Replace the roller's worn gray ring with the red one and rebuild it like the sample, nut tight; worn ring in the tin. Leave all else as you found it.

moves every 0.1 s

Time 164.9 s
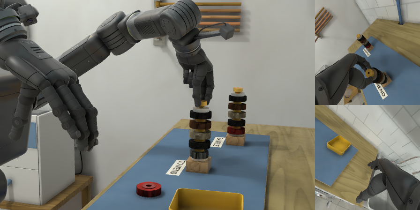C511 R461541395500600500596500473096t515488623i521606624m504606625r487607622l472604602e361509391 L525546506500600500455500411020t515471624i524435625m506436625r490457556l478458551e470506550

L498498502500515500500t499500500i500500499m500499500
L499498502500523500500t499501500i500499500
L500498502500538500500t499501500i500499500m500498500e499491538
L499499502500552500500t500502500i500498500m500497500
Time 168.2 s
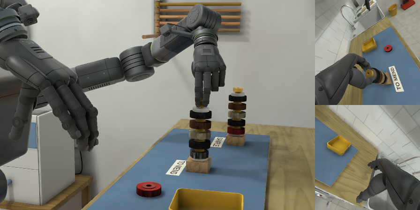C511 R461541395500600500596500473096t515488623i521606624m504606625r487607622l472604602e361509391 L526546507500600501492499600021t515471624i524436625m506434625r490460564l479460557e482531583

L498499501500453500500r500500497l501500497
L498499501500449500500t503473490i498514496m499515494r500500497l500500498
L499498501499449500500r500500497l500500498e490478509
L499498500499448500500i498514495r500500497l500500498
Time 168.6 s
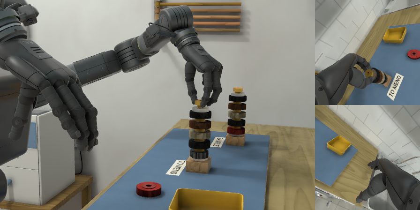C511 R461541395500600500596500473096t515488623i521606624m504606625r487607622l472604602e361509391 L525546507500600500425500567020t515471624i524436626m505435625r490460561l479460555e478524592

L499499500499445500500
L499499500500443500500i498513495r500499497l500499498e496474471
L500498500500442501500
L500498500500442500500
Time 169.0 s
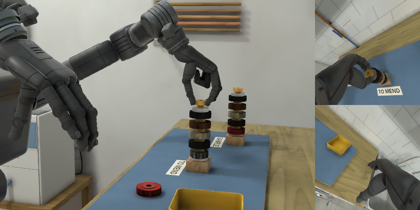C511 R461541395500600500596500473096t515488623i521606624m504606625r487607622l472604602e362509391 L525546507500600500401500487020t515471624i524437625m505435625r490459558l479459552e476513581

L499497500500441500500r500499499l500499498e493479444
L499496501500441500500e485475439
L499496501500440500500e484485435
L498495501500452500500r499499499e489498445
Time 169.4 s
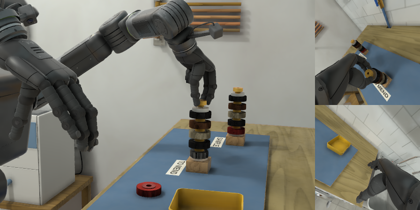C511 R461541394500600500596500473096t515488623i521606624m504606625r487607622l472604602e361509391 L526546506500600500446500416020t515471624i524437625m505434625r490459557l478459551e471506556

L498495501500475500500e494502469
hold
hold
hold
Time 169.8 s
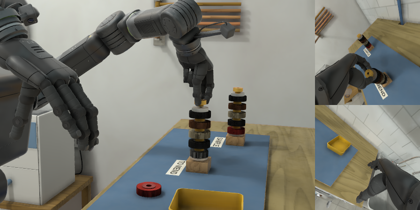C511 R461540395500600500596500473096t515488623i521606624m504606625r487607622l472604602e361509391 L526546507500600500457500410020t515471624i524437625m505434626r490458556l478459551e470506549

hold
hold
hold
hold
L499496502
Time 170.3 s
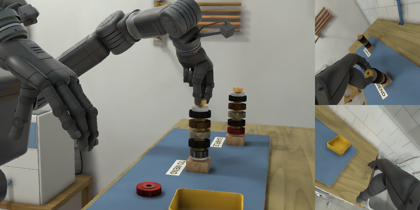C511 R461541395500600500596500473096t515488623i521606624m504606625r487607622l472604602e361509391 L526545506500600500457500410020t515471624i524437625m505435626r490458556l478459551e470506549

L499495502
hold
hold
hold
L499500501500504500500t501486496i498507498m501508497
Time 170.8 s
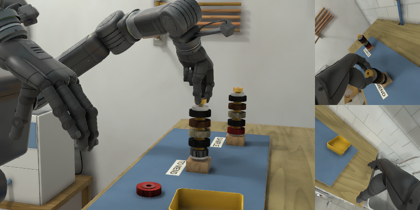C511 R461541395500600500596500473096t515488623i521606624m504606625r487607622l472604602e361509391 L526545506500600500457500410020t515471624i524437625m505435626r490458556l478459551e470506549

L499503501500509500500t499500500i500501500m500501500
L499502502500515500500t500501500i500499500m500499500
L499499502500523500500t500501500i500498500m499498500
L499500502500538500500t500501500i500497500m500497500e500492539
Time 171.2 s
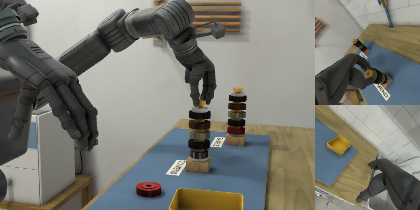C511 R461541395500600500596500473096t515488623i521606624m504606625r487607622l472604602e361509391 L526546506500600500437500422024t515473624i524435625m505433626r490458556l478459551e470504556

L499500502499552500500t500502500i500497500m500497500
L498499502499557500500t500505500i500495500m500495500r500500503l500501503
L499499502500558500500m501497500r500501504e503512554
L499500501500559500500r501503504l501502506
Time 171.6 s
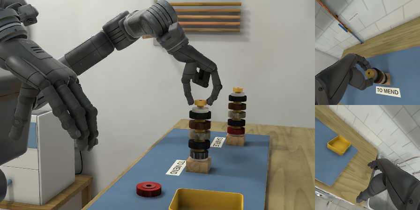C511 R461541395500600500596500473096t515488623i521606624m504606625r487607622l472604602e362508391 L525546507500600501400500493033t515477624i524430625m505428626r490459559l478459553e471505579

L499500501499558500500t500501500m501500499r500501505l500501504
L499500502499555500500i500499500r500500504l500500503e507528530
L500499502500553500500r500499503l500500502
L500499501500551500500r500500502e516538503
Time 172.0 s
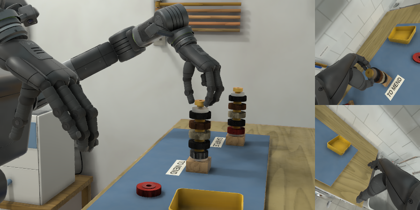C511 R461541395500600500596500473096t515488623i521606624m504606625r487607622l472604602e362509391 L525546507500600501429500570035t515478624i524429625m506428625r490460564l478460557e474517592

L500499501499552501500r500500502l501500501e521544487
L501501503500554501500l501500501
L500501502500556500500
L499498500499546500500
